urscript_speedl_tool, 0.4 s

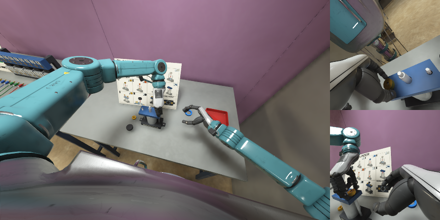R 104 479 308, -84 50 23, 15 -19 97, 46, tips 15 16 124, 21 77 125, 4 77 125. L -36 491 344, 1 100 0, -11 0 99, 20, tips 15 -22 125, 15 -72 125, 6 -44 74. Base. Head 14 54. Camera 634, 0 81 58, 100 0 0

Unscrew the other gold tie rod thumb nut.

speedl(in_tool([0.000, 0.000, 0.000, 0.00, 0.00, 0.00]), a=5) # right
rq_move(133) # right
set_thumb([0.000, 0.000, 0.000]) # right
set_index([0.000, 0.000, 0.000]) # right
set_middle([0.000, 0.000, 0.000]) # right
speedl(in_tool([0.000, 0.000, -0.001, 0.01, 0.00, 1.94]), a=5) # left
rq_move(203) # left
set_thumb([0.000, 0.000, 0.000]) # left
set_index([0.000, 0.000, 0.000]) # left
set_middle([0.000, 0.000, 0.000]) # left
set_base([0.000, 0.000, 0.000])
set_head([0.00, 0.00])
